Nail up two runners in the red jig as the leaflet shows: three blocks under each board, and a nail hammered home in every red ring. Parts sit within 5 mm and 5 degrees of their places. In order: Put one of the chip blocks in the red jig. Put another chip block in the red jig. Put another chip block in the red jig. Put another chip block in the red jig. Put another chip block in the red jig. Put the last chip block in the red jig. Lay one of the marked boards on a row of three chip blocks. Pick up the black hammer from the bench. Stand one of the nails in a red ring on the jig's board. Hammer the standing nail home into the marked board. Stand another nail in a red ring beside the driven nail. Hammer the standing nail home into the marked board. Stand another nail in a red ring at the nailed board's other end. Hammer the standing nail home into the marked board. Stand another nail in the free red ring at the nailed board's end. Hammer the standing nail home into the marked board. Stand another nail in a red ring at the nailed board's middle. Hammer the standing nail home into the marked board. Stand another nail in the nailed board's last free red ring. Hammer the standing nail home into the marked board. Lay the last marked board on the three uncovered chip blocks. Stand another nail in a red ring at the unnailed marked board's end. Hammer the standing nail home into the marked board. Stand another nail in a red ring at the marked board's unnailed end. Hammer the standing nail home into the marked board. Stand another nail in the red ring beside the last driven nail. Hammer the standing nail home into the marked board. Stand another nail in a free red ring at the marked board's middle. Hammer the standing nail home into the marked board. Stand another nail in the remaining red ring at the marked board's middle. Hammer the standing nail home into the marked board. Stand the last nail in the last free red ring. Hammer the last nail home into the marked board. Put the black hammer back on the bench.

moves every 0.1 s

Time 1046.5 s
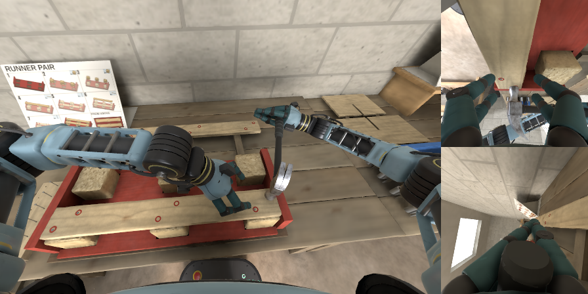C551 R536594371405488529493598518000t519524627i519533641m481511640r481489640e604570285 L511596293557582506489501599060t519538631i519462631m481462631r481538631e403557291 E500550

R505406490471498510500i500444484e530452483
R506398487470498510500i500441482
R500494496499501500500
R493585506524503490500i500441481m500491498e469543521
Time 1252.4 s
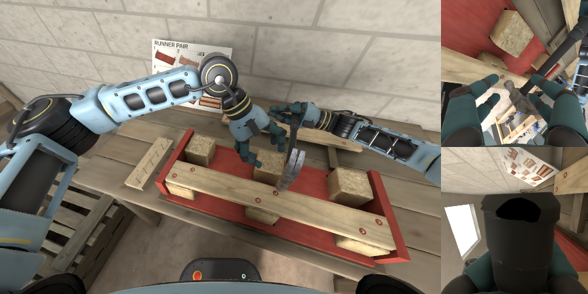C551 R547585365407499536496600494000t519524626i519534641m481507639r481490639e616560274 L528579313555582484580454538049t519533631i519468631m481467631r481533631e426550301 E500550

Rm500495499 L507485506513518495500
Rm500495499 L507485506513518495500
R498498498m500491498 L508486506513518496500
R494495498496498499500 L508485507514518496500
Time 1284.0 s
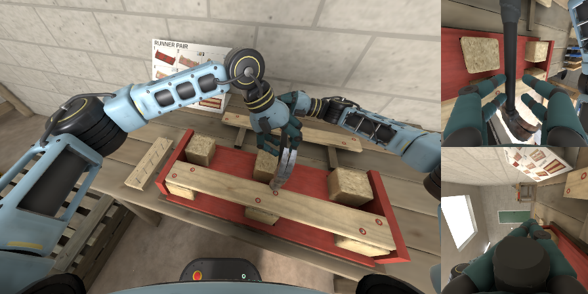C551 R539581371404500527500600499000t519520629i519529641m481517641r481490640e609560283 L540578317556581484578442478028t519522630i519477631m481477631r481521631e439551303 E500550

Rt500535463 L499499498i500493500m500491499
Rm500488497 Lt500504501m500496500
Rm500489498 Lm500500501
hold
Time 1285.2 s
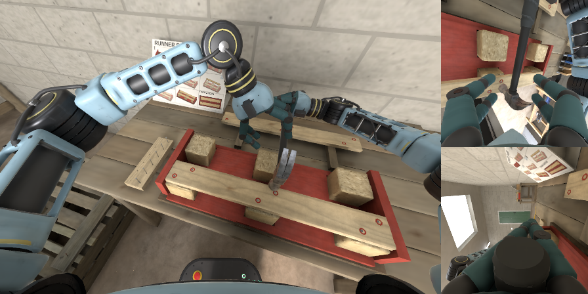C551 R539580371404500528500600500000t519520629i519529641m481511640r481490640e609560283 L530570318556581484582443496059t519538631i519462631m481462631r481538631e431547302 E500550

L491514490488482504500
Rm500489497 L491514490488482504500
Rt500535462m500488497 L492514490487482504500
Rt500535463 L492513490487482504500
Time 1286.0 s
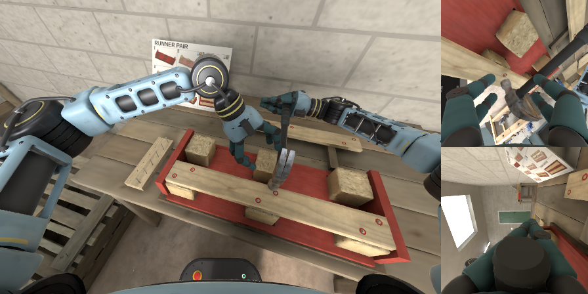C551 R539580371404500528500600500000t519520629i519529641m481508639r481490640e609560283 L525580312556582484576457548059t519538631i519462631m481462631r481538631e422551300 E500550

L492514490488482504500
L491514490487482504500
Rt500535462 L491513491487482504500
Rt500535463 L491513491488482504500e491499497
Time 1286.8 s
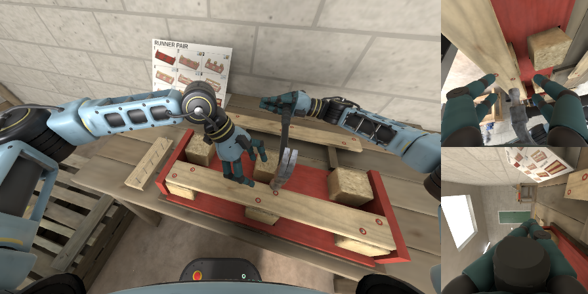C551 R540580371404500528500600500000t519520629i519529641m481514640r481490640e609560283 L520590306555582484548484586059t519538631i519462631m481462631r481538631e415552298 E500550

R499504498493499500500t500535462m500490498 L492514490488482504500
R500513496491497501500t500535463 L492513490488482504500
R501517495491497502500t500535462 L493511492490486504500
R500512496t500535463m500488498 L496506495494491502500
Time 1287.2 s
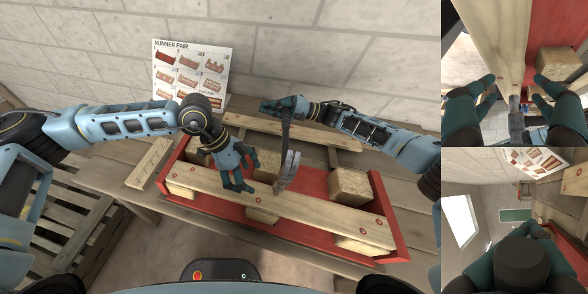C551 R540584370403500525499600497000t519520629i519529641m481515641r481490640e608562284 L518594304555582484531497595059t519538631i519462631m481462631r481538631e413553297 E500550

R500504498494499501500 L498502497497497501500
Rm500487497
Rt500535462
Rt500535463
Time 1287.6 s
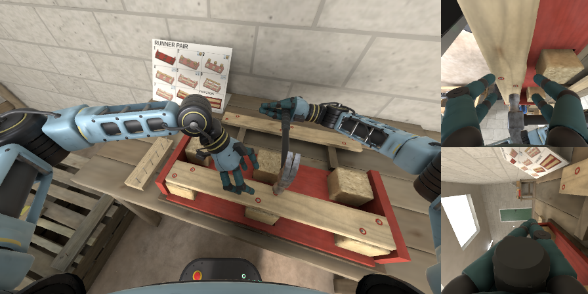C551 R540586370403499524498600496000t519520629i519529641m481511640r481490640e607563284 L518595303555582483529500596059t519538631i519462631m481462631r481538631e412553296 E500550

R498488499494500500500t500535462m500486496
R498471500493500502500t500535463e502485502
R503426505480498507500e503466502
R511369513457496513500e497442507 Le499500500
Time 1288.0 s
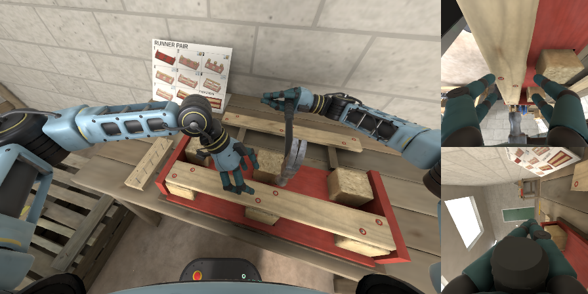C551 R541571371403496524493599487000t519520629i519529641m481509639r481490640e608559284 L518595303555582483529500596059t519538631i519462631m481462631r481538631e412553296 E500550

R510394509463497510500t500535461
R496504496497500499500t500535463m500490498
R483626483536504488500m500493498
R476693478560506482500m500502501e481589501
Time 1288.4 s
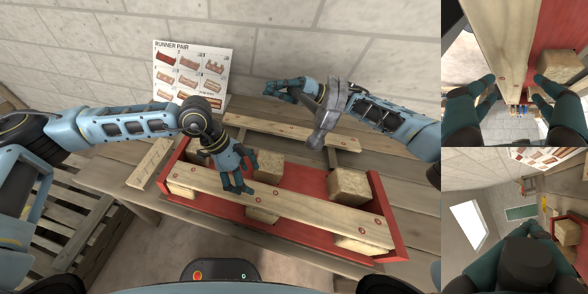C551 R540576371403496523494599491000t519521628i519529641m481502637r481488640e608556286 L518595303555582483529500596059t519538631i519462631m481462631r481538631e413554297 E500550

R484634482543505487500m500506502
R499499496498501499500m500503501
R514374510458497510500i500441480m500504501e518439497
R522310518439495516500e509414504 Le500501500
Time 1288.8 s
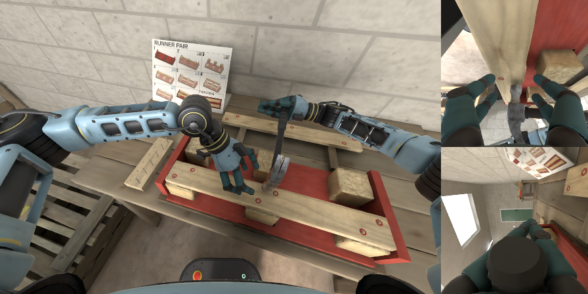C551 R540575371403497524494599490000t519519629i519528641m481522641r481489640e607562284 L518595303555582483529500596059t519538631i519462631m481462631r481538631e412553296 E500550

R515366510455496512500t500536461m500496499
R498498496496499499500t500536462i500441478m500492499
R483625484538503488500m500493499e496555498
R477691478561505483500m500495499e481588501
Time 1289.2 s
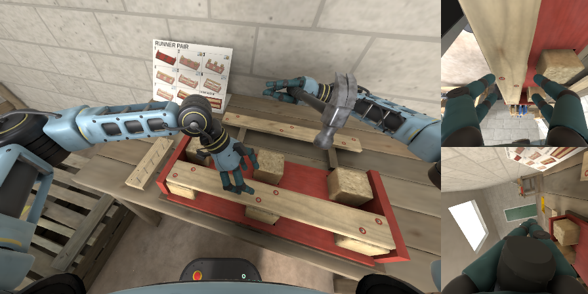C551 R540577371403497523495599490000t519520629i519529641m481512640r481489640e608555285 L518595303555582483529500596059t519538631i519462631m481462631r481538631e413553297 E500550

R484632481544505488500 L500500500
R499498496499502500500t500536461
R513373510459498509500t500535463e519439496
R522309518440496516500e511414502 Le501500501
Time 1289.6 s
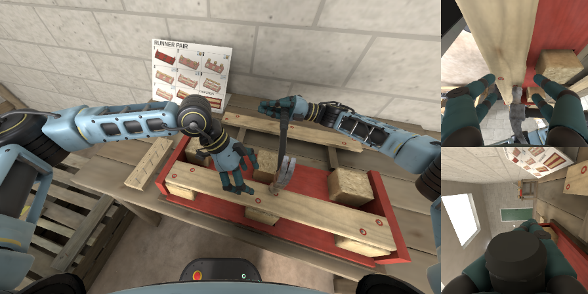C551 R540576371403497524494599490000t519519629i519528641m481520641r481489640e607562284 L517595303555582483529500596059t519538631i519462631m481462631r481538631e412553296 E500550

R515365511456497512500i500445481m500496499
R499497496496500499500i500455488m500494499
R483624484538503488500t500536461i500453487m500495499
R476691478562505483500t500534463i500449486m500496499e480590501
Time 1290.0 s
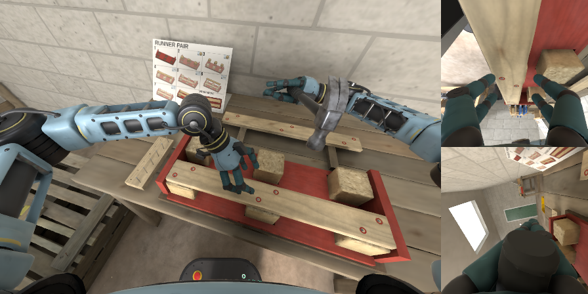C551 R540576371403497523495599490000t519522628i519531641m481512640r481489640e608555285 L518594303555582483529500596059t519538631i519462631m481462631r481538631e412553297 E500550

R483632482544505488500m500497500e483562501
R499498496499501500500i500444483m500500501e502496498
R514373510459497509500m500499500e518438498
R523309518440495515500i500440480e510411503
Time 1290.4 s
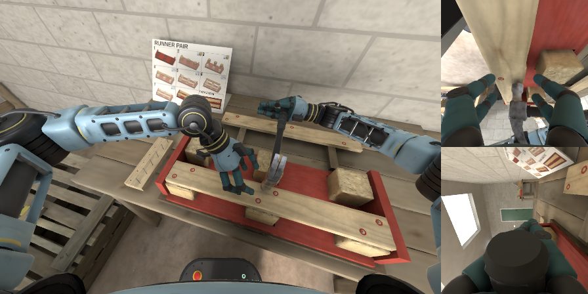C551 R540576371403497524494599490000t519521628i519530641m481523641r481489640e607562284 L517595303555582483529500596059t519538631i519462631m481462631r481538631e412553296 E500550

R516365510456496512500i500440478m500492499e502441504
R499496496496500500500i500440478m500487498e501498499 Le501500499
R483624483538504489500m500490498e497556498
R476689478561506483500i500441480m500495499e481589501
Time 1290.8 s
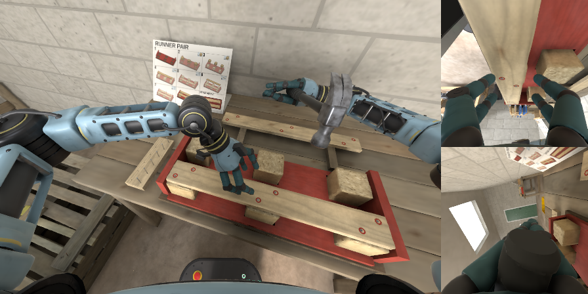C551 R541569372403497523492598481000t519521628i519530641m481510639r481489640e609555285 L518595303555582483529500596059t519538631i519462631m481462631r481538631e413553297 E500550

R484631481543504487500i500440478m500499500
R498498496499501499500m500501500
R513373511460498509500
R521308518441496516500e512415501 Le501501501
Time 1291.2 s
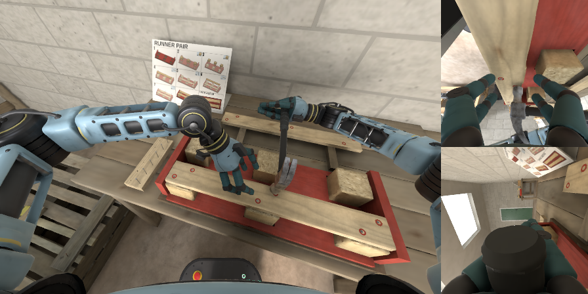C551 R540576370403497523494599490000t519520629i519529641m481519641r481489640e607563284 L517595303555582483529500596059t519538631i519462631m481462631r481538631e412553296 E500550

R515365511456497512500t500535462i500450486m500498500
R499497496496500499500i500469495m500489499
R484624484538504488500i500465493e496555500
R477690478562506483500i500460493m500496499e481588501
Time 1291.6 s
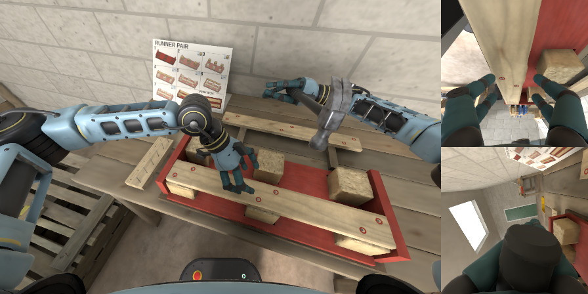C551 R539577370403497523495599490000t519523627i519534641m481509640r481489640e609555285 L518595303555582483529500596059t519538631i519462631m481462631r481538631e412553297 E500550

R483631481544505488500i500456491m500500499
R498498495499501499500i500456492m500497499
R514373510459497509500i500450489m500499500e519438496
R523309519440495515500i500450489e510413504
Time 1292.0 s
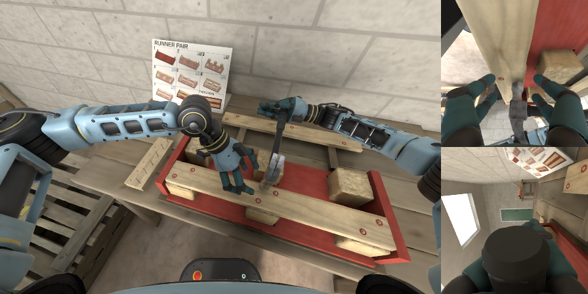C551 R540576370403497524494599490000t519522628i519532641m481522641r481489640e608562284 L518595303555582483529500596059t519538631i519462631m481462631r481538631e412553296 E500550

R516365511455496512500t500533463i500453490m500495499
R499496496496500500500i500455490m500493499
R483624483538504489500i500453489m500493499e496554500
R477689478561505483500i500450488m500494499e480588502
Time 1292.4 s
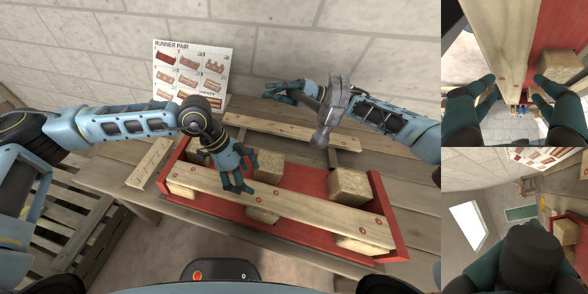C551 R539578370403497524494599490000t519523627i519533641m481513640r481489640e609555284 L518595303555582483529500596059t519538631i519462631m481462631r481538631e413553297 E500550

R484630482543504487500t500533463i500448486m500498499e483561501
R499496497499501499500i500448487m500497499e503498497
R509419506472499504500i500443484e516458497
R510437508476500503500i500442483e509466500
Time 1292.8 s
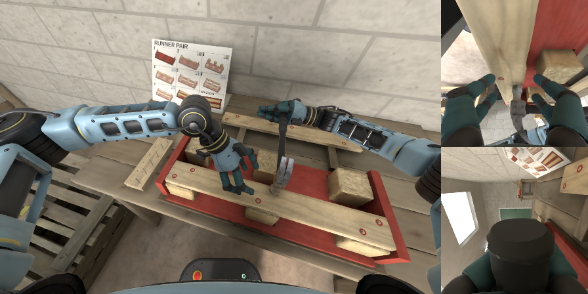C551 R539584369403498524497600496000t519522627i519532641m481517640r481489640e608563284 L518595303555582483529500596059t519538631i519462631m481462631r481538631e412553296 E500550

R506488506487500499500i500439480m500498500
R502510505t500533463i500439479m500496500
Ri500438479m500497500
Ri500438478m500493499
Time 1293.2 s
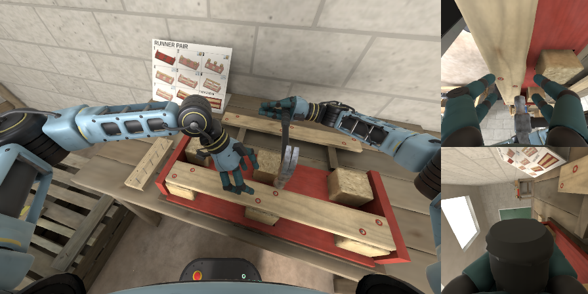C551 R540586370403500524498600492000t519522628i519531641m481521641r481490640e607561285 L518595303555582483529500596059t519538631i519462631m481462631r481538631e412553296 E500550

R498496496495501499500
R499496497494501499500m500490499
R499498498493500499500m500484497
Rm500483497
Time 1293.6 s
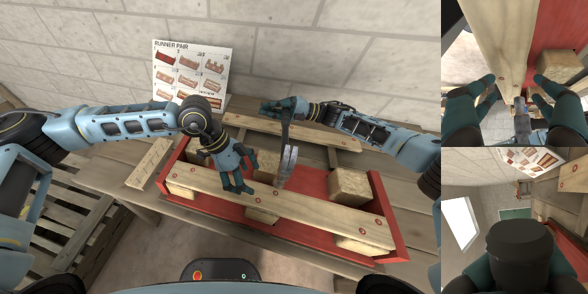C551 R540585370403501524499600491000t519522628i519531641m481517641r481490640e607561285 L518595303555582483529500596059t519538631i519462631m481462631r481538631e412553296 E500550

Rm500486497
R499497499494500500500m500486497
Rm500486497
hold
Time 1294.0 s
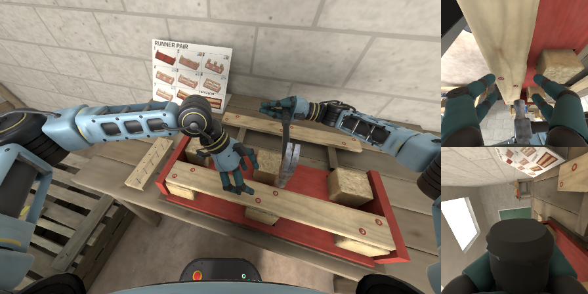C551 R540585370403501524499599490000t519522628i519531641m481511640r481490640e607561285 L518595303555582483529500596059t519538631i519462631m481462631r481538631e412553296 E500550

hold
R506482491495504502500
R513457487492507505500m500488497
R521402493474505511500m500487497
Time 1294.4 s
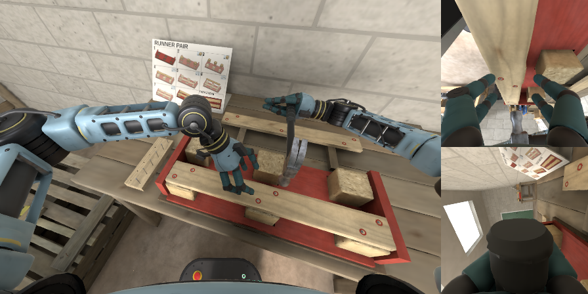C551 R543577368404499529495599487000t519522628i519531641m481511640r481490640e611559280 L518595303555582483529500596059t519538631i519462631m481462631r481538631e412553296 E500550

R522365503457500515500e508447491
R508434502476499508500e502474500
R490552493512501493500m500486496e498520501
R478656485546504482500e490565506
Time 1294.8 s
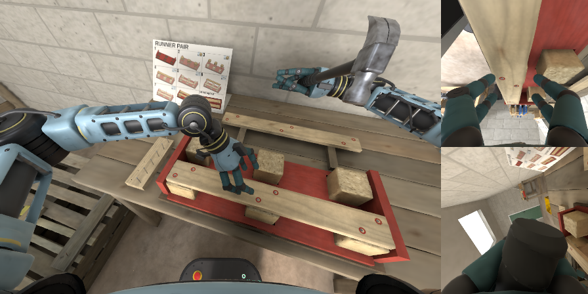C551 R545566369405498530490596475000t519522628i519531641m481501638r481488640e615551279 L518595303555582483529500596059t519538631i519462631m481462631r481538631e413553297 E500550

R475688481559505478500m500504501e476584509
R488593487530504488500m500508502e488542505
R504457499484500504500i500447484m500504501e508479497
R519346510452496515500i500444483r500503500e519430494 Le499501500
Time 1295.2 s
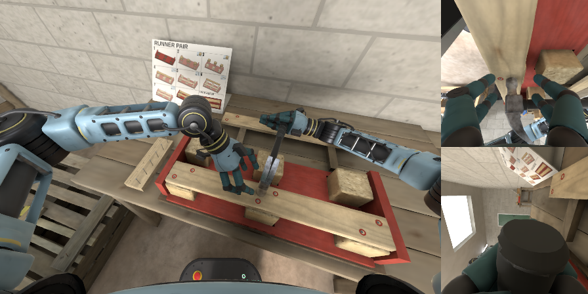C551 R542588366405498532497600498000t519521628i519531641m481514640r481488640e611566278 L517595303555582483529500596059t519538631i519462631m481462631r481538631e412553296 E500550

R524309514440495520500i500442481r500503500e509419499
R511397505465497512500t500535462i500462493m500493499e503458501
R494532493507501496500m500493499e499513501
R479647484544503483500t500534462i500459492m500493499r500500499e492563504
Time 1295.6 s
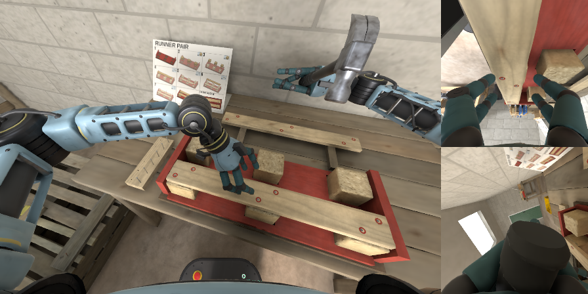C551 R545565369405498530490596473000t519524627i519534641m481514640r481488640e615550278 L518595303555582483529500596059t519538631i519462631m481462631r481538631e413553297 E500550

R476690480561504478500t500532464i500454491m500495499r500499500e476586511
R486606486535503488500i500451489e485549506
R501469499489501503500i500449488m500496499e506485498
R517356511455498514500i500446486r500503499e520435492
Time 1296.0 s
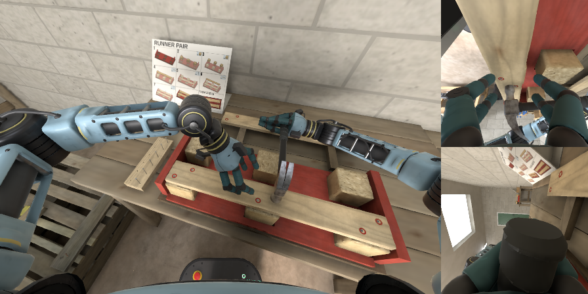C551 R542589365405498531498600499000t519523627i519533641m481512640r481486640e611567279 L517595303555582483529500596059t519538631i519462631m481462631r481538631e412553296 E500550

R524308516441496520500i500444485r500503499e511420497
R515380509460497514500t500533463i500453489m500490499e503451501
R497510495501500498500i500450488m500489498r500502499e500501500
R482628485539503485500t500533463i500448487m500492499e494552504
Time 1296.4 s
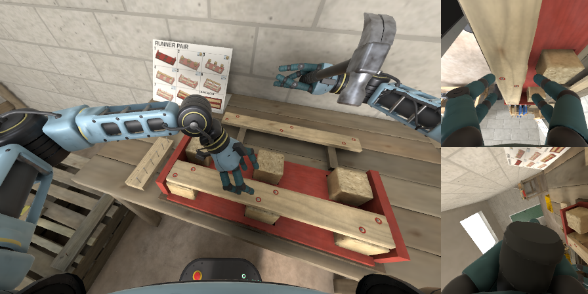C551 R546562369405498530489595470000t519523627i519533641m481509639r481489639e615549278 L518595303555582483529500596059t519538631i519462631m481462631r481538631e413553297 E500550

R475683481559505479500i500444484m500498500e481581507
R481634483544504484500i500441482m500501500e481563507
R498506495501501499500i500440481e500504500
R514383507462498511500i500438479m500499500r500499501e517446495
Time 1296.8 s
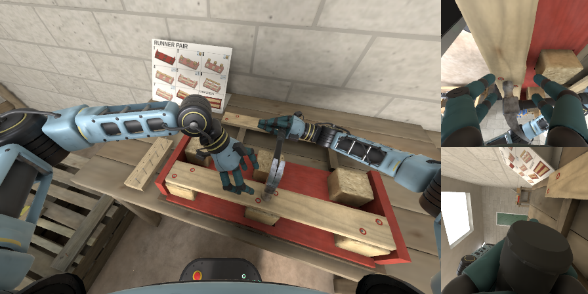C551 R541594365405498532499600504000t519523627i519532641m481511640r481488640e610568278 L517595303555582483529500596059t519538631i519462631m481462631r481538631e412553296 E500550

R523317514443496519500i500438478m500501500r500499501e515421495 Le500501500
R518348509451496517500i500447485r500502500e505438499
R502470498487499503500i500461492e500487501 Le502503500
R486596488528502489500i500461493m500491498e496539503
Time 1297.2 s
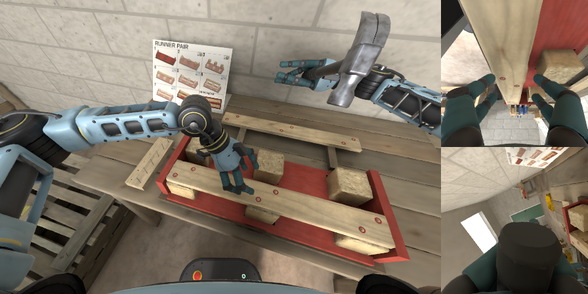C551 R546558369404498530488594467000t519523627i519533641m481513640r481489640e615548278 L518595303555582483529500596059t519538631i519462631m481462631r481538631e413553297 E500550

R477674483554504480500i500455490m500493499e486575506
R478665481553505481500i500451489m500497499e477576510
R492552491516503494500i500448488m500499500e494524501
R507423503474499508500i500446486r500499500e512465496
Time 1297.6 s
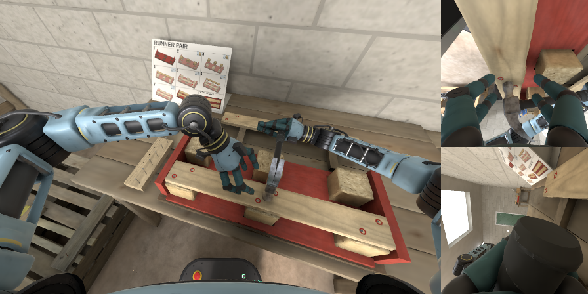C551 R540598364405498532500600507000t519524626i519534641m481510640r481486640e610569279 L517595303555582483529500596059t519538631i519462631m481462631r481538631e412553296 E500550

R520335512450497516500i500445486m500501500e519428493 Le499500500
R523318513444496519500i500441483m500501500r500503499e508424498
R510416503471498509500i500459493m500494499e503465499 Le501500500
R492548492513501494500i500455491m500493499r500501500e498519502
